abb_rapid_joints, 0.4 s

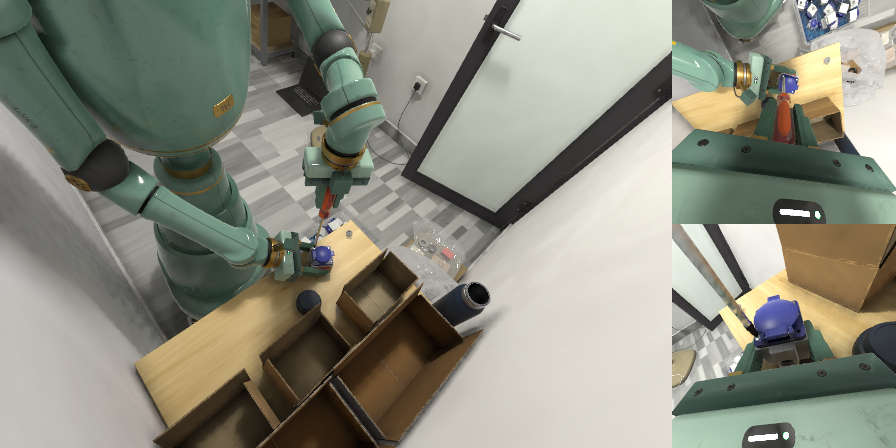R joints 0 -3 -12 64 97 -23 82, 441 -53 769, 75 52 -41, 57 -82 -1, 51. L joints 51 -3 -59 83 95 -140 -114, 412 -46 995, 0 0 -100, 81 59 0, 23. Torso joints 446. Base. Camera 504 -408 1461, -9 57 -82, 88 43 20
T_ROB_R: MoveAbsJ [0.1,-2.9,-11.8,64.4,96.9,-22.7,81.7], vmax, fine, tool0;
T_ROB_R: g_MoveTo 51.3;
T_ROB_L: MoveAbsJ [50.8,-3.2,-59.3,82.9,95.1,-140.3,-114.1], vmax, fine, tool0;
T_ROB_L: g_MoveTo 22.6;
Set_torso [445.9];
Set_base [0.0,0.0,0.0];

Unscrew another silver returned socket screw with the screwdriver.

T_ROB_R: MoveAbsJ [0.2,-2.9,-11.8,64.1,97.0,-22.7,81.7], vmax, fine, tool0;
T_ROB_R: g_MoveTo 41.5;
T_ROB_L: MoveAbsJ [50.2,-3.2,-59.3,82.4,93.1,-138.4,-109.9], vmax, fine, tool0;
T_ROB_L: g_MoveTo 0.0;
